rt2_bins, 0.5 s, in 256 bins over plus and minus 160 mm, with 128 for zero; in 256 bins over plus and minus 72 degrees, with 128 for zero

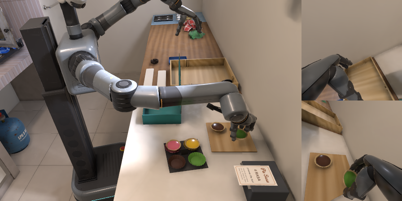R 645 -531 80, 2 1 -100, 87 49 2, 49, tips 17 13 124, 26 77 125, 6 78 125, -13 41 60. L 606 -24 335, 0 0 -100, -100 0 0, 96, tips 17 13 122, 29 -106 123, 6 -107 125, -18 -107 121. Base. Camera 226 -1103 712, 11 81 -57, 98 -19 -8

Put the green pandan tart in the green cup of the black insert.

0 42 115 128 128 128 124 168 128 128 128 128 128 128 128 128 128 128 128 128 128 128 128 128 128 128 0 128 128 128 128 128 128 128 128 128 128 128 128 128 128 128
